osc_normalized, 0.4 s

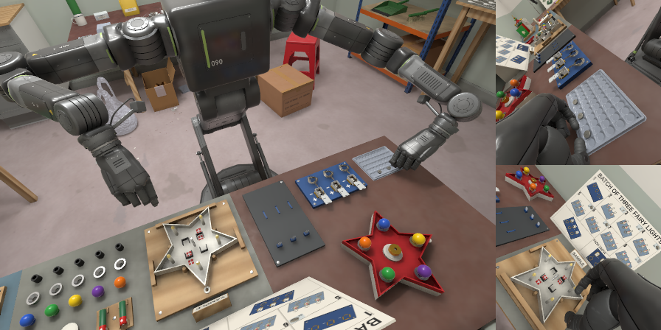R 397 -328 952, 0 0 -100, 94 34 0, 17, tips 15 24 124, 15 69 125, 7 43 74, -10 40 66, -21 39 60. L 480 405 791, 0 -2 -100, 0 100 -2, 5, tips 17 -33 106, 18 -61 108, 7 -44 74, -10 -40 66, -22 -39 59. Base. Camera 817 -205 1420, -65 20 -74, 37 93 -8

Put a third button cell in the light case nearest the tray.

[0.000, 0.000, 0.000, 0.000, 0.000, 0.000, 0.65, 0.000, 0.000, 0.000, 0.000, 0.000, 0.000, 0.000, 0.000, 0.000, 0.000, 0.000, 0.000, 0.000, 0.000, 0.000, -0.027, -0.001, -0.008, 0.000, 0.000, 0.000, 0.91, 0.000, 0.000, 0.000, 0.000, 0.000, 0.000, 0.000, 0.000, 0.000, 0.000, 0.000, 0.000, 0.000, 0.000, 0.000, 0.000, 0.000, 0.000]
